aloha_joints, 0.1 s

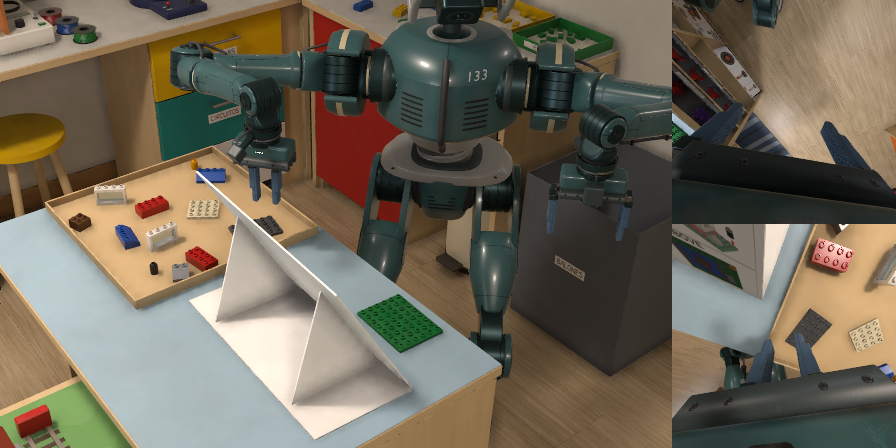R joints 109 72 -94 119 -78 99 54, 372 -313 126, 0 0 -100, -12 -99 0, 29. L joints 109 65 -94 115 -77 98 -129, 393 282 132, 0 0 -100, 0 100 0, 110. Torso joints 269. Base. Camera 1854 100 1079, -82 -15 -55, -18 98 0
[1.906, 1.130, -1.647, 2.013, -1.343, 1.715, -2.247, 1.00, 1.906, 1.264, -1.643, 2.078, -1.361, 1.732, 0.947, 0.27, 0.269, 0.000, 0.000, 0.000]

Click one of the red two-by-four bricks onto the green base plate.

[1.906, 1.130, -1.647, 2.013, -1.343, 1.715, -2.246, 1.00, 1.900, 1.306, -1.636, 2.055, -1.378, 1.748, 1.257, 0.27, 0.269, 0.000, 0.000, 0.000]
